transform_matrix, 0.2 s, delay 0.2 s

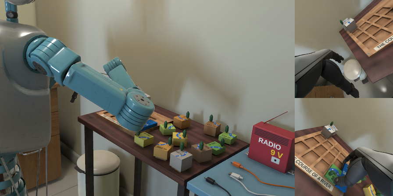R 460 -248 83, 0 0 -100, 99 -12 0, 36, tips 15 12 124, 15 83 125, 6 43 73. L 435 44 58, -17 0 -99, -99 0 17, 96, tips 15 12 123, 21 -106 124, 4 -106 125. Base. Camera -431 -1052 559, 73 60 -33, 64 -76 5
right matrix: 0.122 0.992 0.001 0.460 0.992 -0.122 -0.001 -0.248 -0.001 0.001 -1.000 0.083; gripper: 0.036; thumb: 0.015 0.012 0.124; index: 0.015 0.083 0.125; middle: 0.006 0.043 0.073
left matrix: 0.001 -0.985 -0.172 0.435 -1.000 -0.001 0.000 0.044 0.000 0.172 -0.985 0.058; gripper: 0.096; thumb: 0.015 0.012 0.123; index: 0.021 -0.106 0.124; middle: 0.004 -0.106 0.125
base: 0.000 0.000 0.000

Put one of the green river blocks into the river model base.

right matrix: 0.122 0.992 -0.001 0.460 0.992 -0.122 -0.001 -0.248 -0.001 -0.001 -1.000 0.096; gripper: 0.038; thumb: 0.015 0.011 0.124; index: 0.015 0.084 0.125; middle: 0.006 0.043 0.075
